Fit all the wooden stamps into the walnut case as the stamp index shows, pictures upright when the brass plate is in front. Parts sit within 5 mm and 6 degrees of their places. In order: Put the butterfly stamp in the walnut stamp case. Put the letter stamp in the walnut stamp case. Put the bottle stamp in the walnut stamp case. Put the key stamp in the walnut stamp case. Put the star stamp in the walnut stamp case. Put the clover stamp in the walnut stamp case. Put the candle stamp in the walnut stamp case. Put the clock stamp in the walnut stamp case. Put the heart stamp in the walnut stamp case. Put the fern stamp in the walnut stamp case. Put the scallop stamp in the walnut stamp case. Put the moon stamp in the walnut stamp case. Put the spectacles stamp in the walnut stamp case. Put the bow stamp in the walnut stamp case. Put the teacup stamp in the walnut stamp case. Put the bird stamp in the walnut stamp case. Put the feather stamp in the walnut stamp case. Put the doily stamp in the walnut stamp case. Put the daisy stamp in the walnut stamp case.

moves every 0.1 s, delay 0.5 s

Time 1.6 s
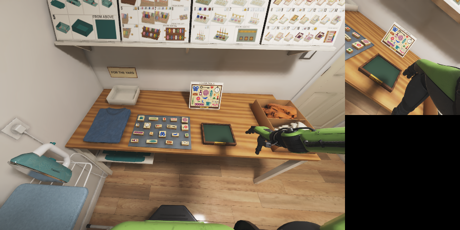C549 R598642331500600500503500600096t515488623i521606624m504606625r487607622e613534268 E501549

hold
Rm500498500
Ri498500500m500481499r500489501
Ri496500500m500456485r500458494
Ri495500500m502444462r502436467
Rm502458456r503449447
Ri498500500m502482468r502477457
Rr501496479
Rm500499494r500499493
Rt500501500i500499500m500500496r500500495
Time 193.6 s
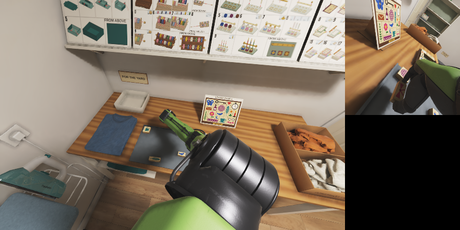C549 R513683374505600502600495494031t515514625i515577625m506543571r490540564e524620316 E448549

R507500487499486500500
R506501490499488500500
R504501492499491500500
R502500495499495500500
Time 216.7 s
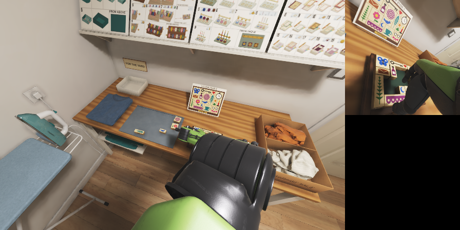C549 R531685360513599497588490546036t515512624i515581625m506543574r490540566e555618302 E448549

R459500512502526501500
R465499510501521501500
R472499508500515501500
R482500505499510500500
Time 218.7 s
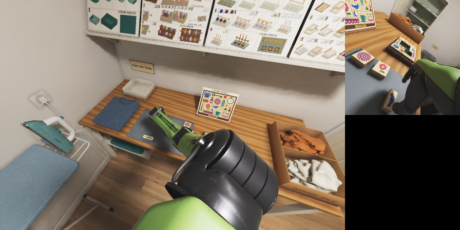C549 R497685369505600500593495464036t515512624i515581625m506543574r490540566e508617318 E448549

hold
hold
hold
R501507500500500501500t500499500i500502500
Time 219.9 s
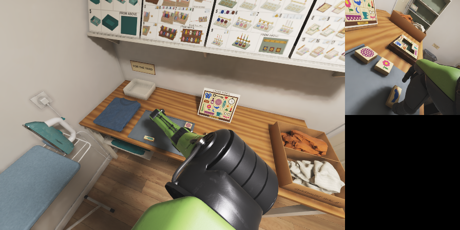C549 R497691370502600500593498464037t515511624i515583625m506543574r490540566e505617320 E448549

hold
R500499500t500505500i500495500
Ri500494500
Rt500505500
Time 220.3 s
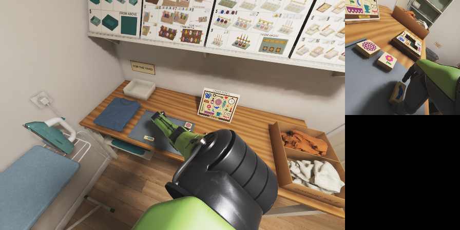C549 R496696370500600500593500464037t515511624i515583625m506543574r490540566e503616320 E448549

Rt500504500i500495500
Rt500501500i500498500m500500499
Rm500500498r500500499
R500499500i500499500r500500498
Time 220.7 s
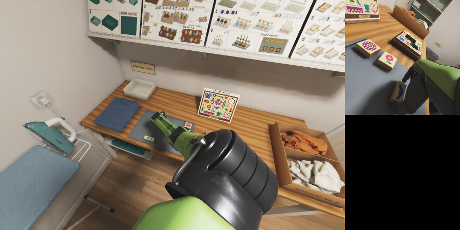C549 R496696370500600500593500464031t515514624i515579625m506543574r490540566e503616320 E448549

R500491500500500499500m500500498
R500482500500500498500t500503500i500498500
R502473501501498498500
R506469502501495498500
R515476504500490499500
R523487508499486500500
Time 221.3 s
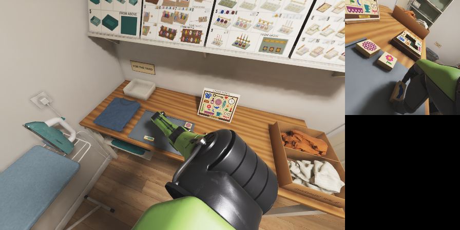C549 R496694370501600500593499464031t515514624i515578625m506543572r490540564e503616320 E448549

R523495508499485500500
R520498507499486500500
R516500506500489500500
R511500504500491500500
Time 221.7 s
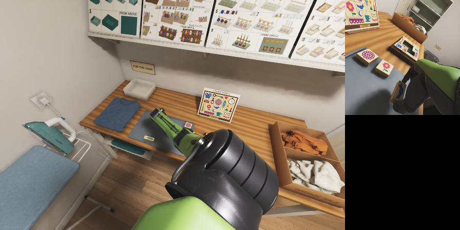C549 R498684371503600501595497470031t515515624i515578625m506543572r490540564e512619318 E448549

R506499502
hold
hold
hold
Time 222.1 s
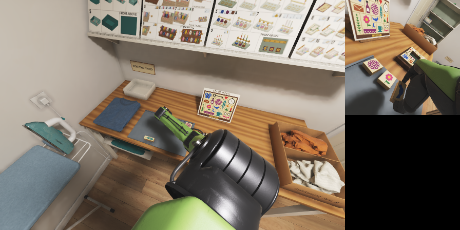C549 R508682374503600501600497492031t515515624i515578625m506543572r490540564e522620317 E448549

B498500496
B491500483
R501500499 B481501465
R504500498500500500500 B473501449
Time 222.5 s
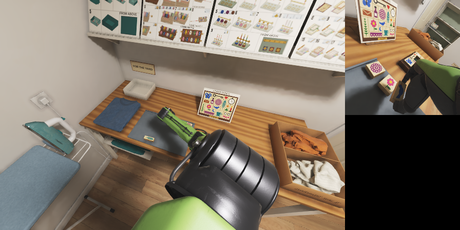C549 R510682375503600501600497496031t515515624i515578625m506543572r490540564e524620316 E448549

R505499498 B468502441
R502499499 B466502436
B466502438
B470502446
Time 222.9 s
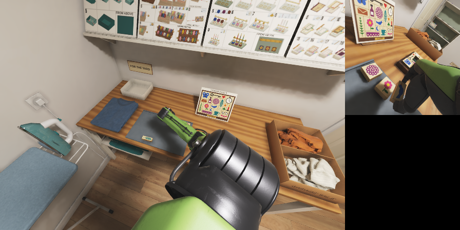C549 R511682374504600500600496496031t515515624i515578625m506543572r490540564e523620317 E448549

B478501459
B487500476
R497500501
R496500501
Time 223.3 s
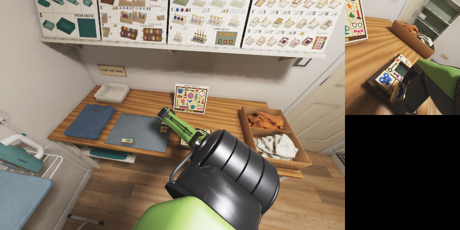C549 R510682375504600500600496496031t515515624i515578625m506543572r490540564e524620316 E448549

hold
hold
hold
hold
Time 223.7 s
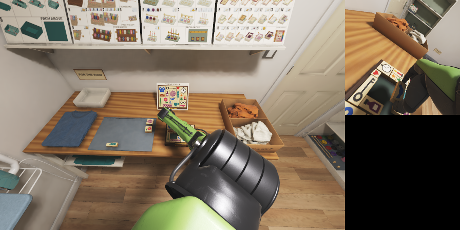C549 R510682375503600501600497496031t515515624i515578625m506543572r490540564e524620317 E448549

hold
hold
R500507500500499501500
R502513500501499502500
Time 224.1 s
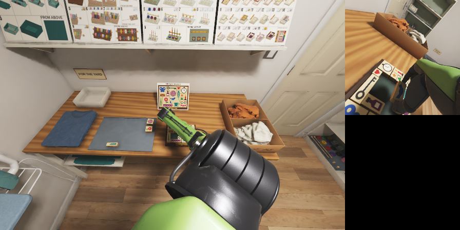C549 R510682375504600500600496496031t515515624i515578625m506543572r490540564e524620316 E448549

R502515499
R501513500500500501500
R499511500500500501500
R499510500500500501500
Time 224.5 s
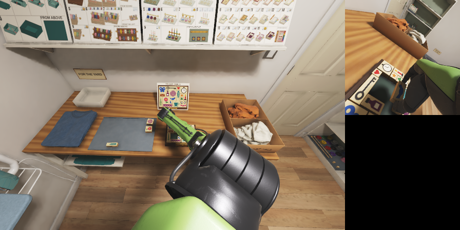C549 R510683375503600501600497497031t515515624i515578625m506543572r490540564e524620316 E448549

R499509499500500501500
R499508499500499501500
R499507499500499501500
R499505499
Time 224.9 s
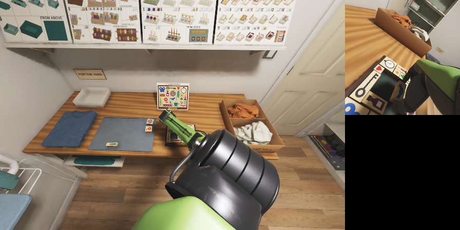C549 R510689375501600501600499497031t515515624i515578625m506543572r490540564e523620315 E448549

R499502500
R499501500
R499501500500500500500
hold
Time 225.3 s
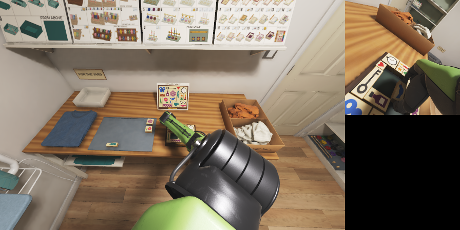C549 R510693375499600500600501498031t515515624i515578625m506543572r490540564e522621315 E448549

Rt500501500
R500500500i500499500
Rt500499500i500501500
Rt500498500i500502500
Rt500497500i500503500
hold
Rm500500501r500500501
Rm500500502
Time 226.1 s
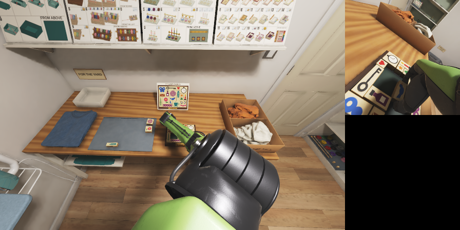C549 R510693375499600500600501498033t515514624i515581625m506543572r490540564e521621315 E448549

R500499500r500500502
R499492500500500499500
R498484499500501498500
R494480497500504498500m500500501
R488481494500507498500
R479488491499511499500
R473496489498514499500
R471499488497516499500
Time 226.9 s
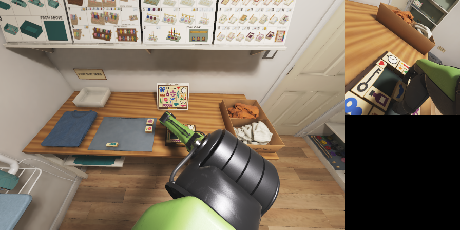C549 R510691375500600501600500498035t515512624i515582625m506543574r490540566e522621315 E448549

R470500488497515498500
R472500489496513498500
R475500490496512498500
R478500491498510498500
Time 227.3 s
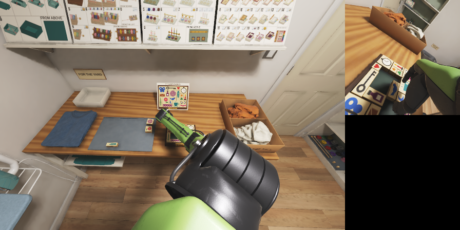C549 R502684371502600499598498482035t515512624i515582625m506543574r490540566e515620317 E448549

R482500492499507498500
R490500495499504499500
hold
R499500500
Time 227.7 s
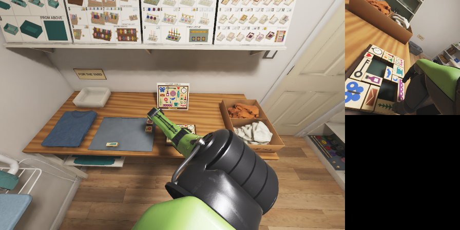C549 R490684366504600493592494462035t515512624i515582625m506543574r490540566e501616320 E448549

hold
hold
hold
B502500504
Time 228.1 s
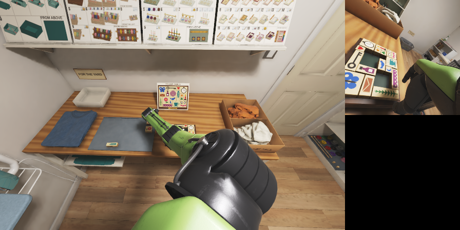C549 R485684364505600492589492455035t515512624i515582625m506543574r490540566e496614321 E448549

B509500514
B518500530
B526501546
R496501501 B534502561
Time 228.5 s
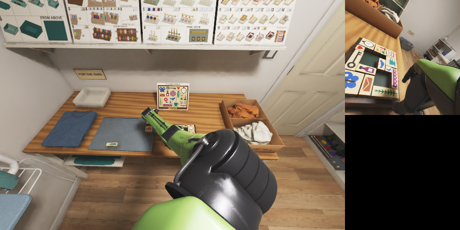C549 R485684364505600492589492456035t515512624i515582625m506543574r490540566e495614321 E448549

B540503569
R498499499 B543503573
B543503573
B542503571
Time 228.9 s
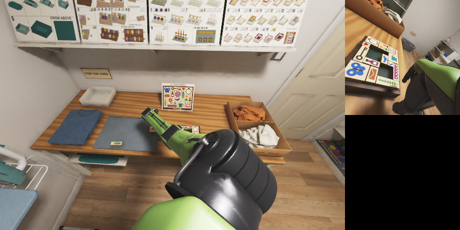C549 R484684364505600492589492456035t515512624i515582625m506543574r490540566e498614320 E448549

B538503565
B533503556
R501500499 B526502542
B517501526
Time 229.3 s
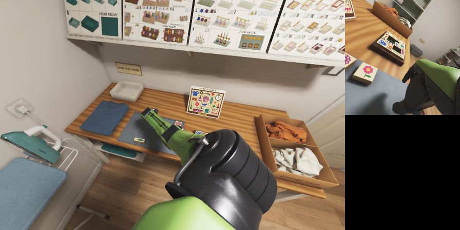C549 R484684364505600492589492456035t515512624i515582625m506543574r490540566e495614320 E448549

B507501511
R504499500
R503499500
hold
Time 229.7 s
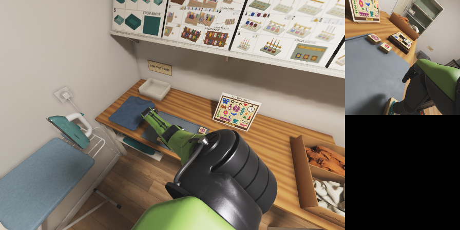C549 R485685363505599492589491456035t515512624i515582625m506543574r490540566e498614320 E448549

hold
hold
hold
hold
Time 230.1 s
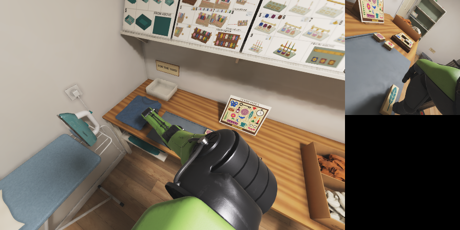C549 R485684364505600492589492456035t515512624i515582625m506543574r490540566e495614321 E448549

hold
hold
R499502500501500500500t500496500i500503500 B500500500
R500503499502500501500t500488500i500511500
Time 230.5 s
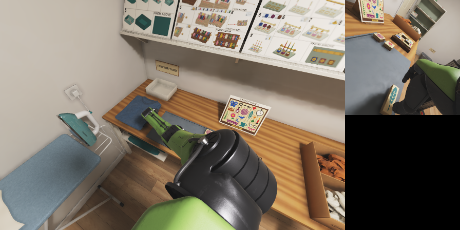C549 R485684364505600492589492456035t515512624i515582625m506543574r490540566e496614321 E448549

R500504499503499501500t500486500i500514500
R500504499
R500505499502500501500
R499506499503500501500
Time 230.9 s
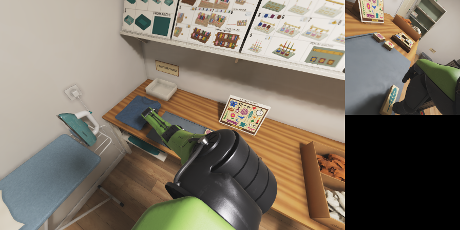C549 R485685364505600492589492455036t515512624i515583625m506543574r490540566e496614321 E448549

R499506499503500501500
R500506500502500501500
R501507500502500501500
R500508499
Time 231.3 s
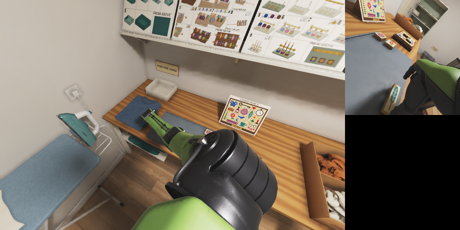C549 R485687364503600496590495456057t515498624i515596625m506543574r490540566e497616319 E448549

R500508499500499501500
R500507500500499501500
R500507500
R500507500500500501500
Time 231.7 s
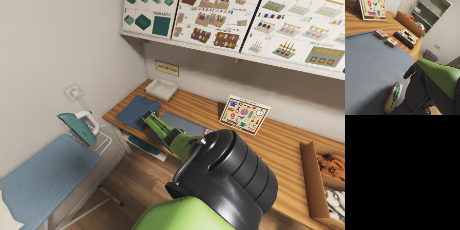C549 R485690364502600500590498456057t515497624i515596625m506543574r490540566e497617318 E448549

R499508500
R499507500
R500504500
R500501500500500500500
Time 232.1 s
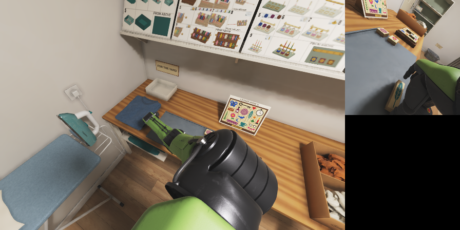C549 R485693363501600500590499456057t515497624i515596625m506543574r490540566e497617318 E448549

hold
hold
Rt500505500i500495500
hold
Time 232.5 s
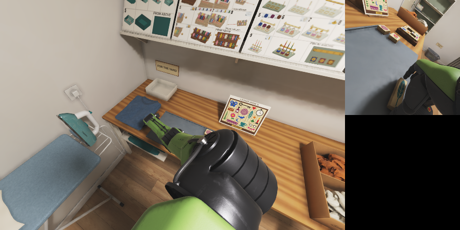C549 R485696364500600500590500456057t515497624i515596625m506543574r490540566e495616319 E448549

Rt500505500i500495500
Rt500505500i500495500
Rt500502500i500498500
Rm500500498r500500499
R500496500r500500498
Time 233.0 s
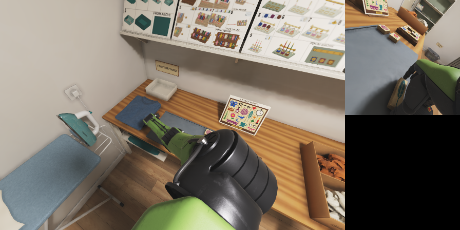C549 R485696364500600499590500456051t515501624i515592625m506543574r490540566e495616319 E448549

R500488500500500499500m500500498
R500480500501500498500
R501475500503498499500
R504477500507496501500
